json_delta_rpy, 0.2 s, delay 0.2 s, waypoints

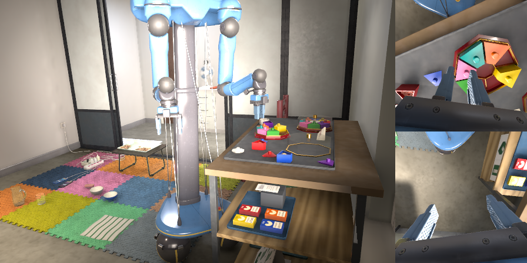R 382 -237 937, 2 0 -100, 51 86 1, 94. L 359 291 942, 0 -1 -100, -19 98 -1, 28. Base. Camera 1662 -620 1268, -90 37 -25, 39 92 -5

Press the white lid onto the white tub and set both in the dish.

{"right": {"position": {"x": 1.4, "y": -1.2, "z": -0.9}, "rotation": {"roll": 0.1, "pitch": 0.1, "yaw": 0.0}}, "left": {"position": {"x": 0.7, "y": -0.9, "z": -0.2}, "rotation": {"roll": 0.3, "pitch": 0.1, "yaw": 0.0}}, "base": {"forward": 59.3, "left": -69.9, "turn_left": 2.3}}
